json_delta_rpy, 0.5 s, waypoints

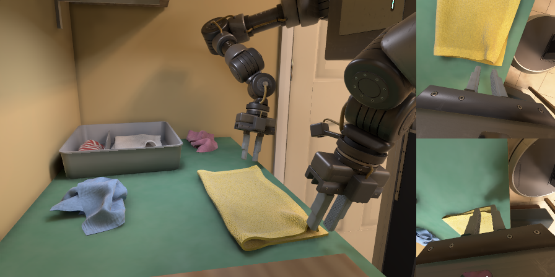R 357 -146 40, 21 23 -95, -98 1 -21, 23. L 350 247 43, 21 -24 -95, -98 -8 -20, 24. Base. Camera 617 674 301, -16 -96 -24, -99 16 0

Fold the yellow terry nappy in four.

{"right": {"position": {"x": 1.2, "y": -8.8, "z": 56.5}, "rotation": {"roll": -2.2, "pitch": 5.0, "yaw": -10.0}, "grip": 0.38}, "left": {"position": {"x": 15.7, "y": -2.8, "z": 59.2}, "rotation": {"roll": 3.1, "pitch": 3.7, "yaw": 5.4}, "grip": 0.34}}
